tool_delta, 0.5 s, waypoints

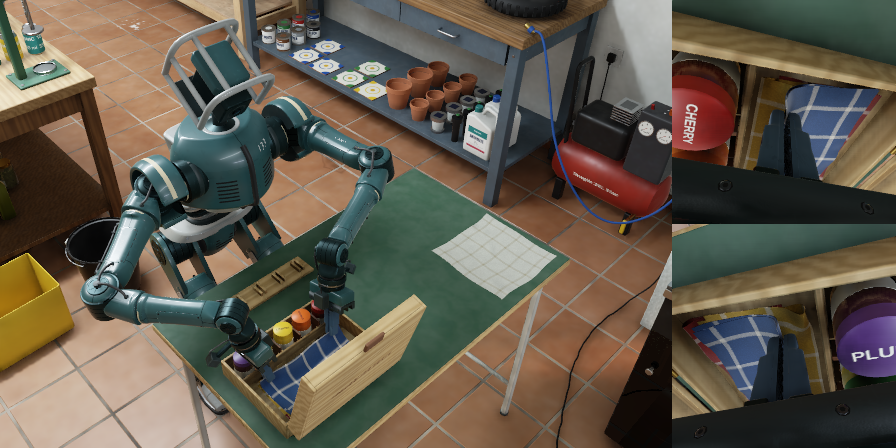R -159 1285 961, 30 95 -2, -64 21 74, 2. L -14 1284 1098, -1 96 -29, 70 -21 -69, 3. Base. Camera 1333, 0 65 76, 100 0 0

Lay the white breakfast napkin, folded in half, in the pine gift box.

R500500500501500500516 L500500499500500500515 B500500500
